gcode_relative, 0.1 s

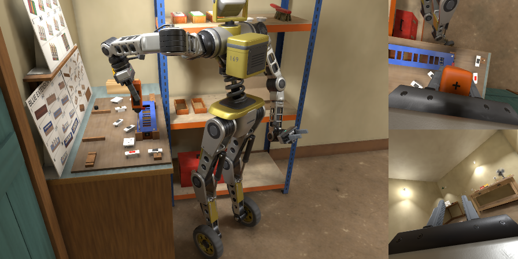R -292 -202 780, -84 22 49, 12 97 -22, 40. L 118 464 1055, -23 -29 -93, -77 63 0, 42. Base. Camera -864 1091 1504, 64 -61 -47, -70 -72 -1

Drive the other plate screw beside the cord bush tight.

T2 G91 G1 X0.0 Y0.0 Z4.0 A0.0 B0.0 C0.0 S31.8
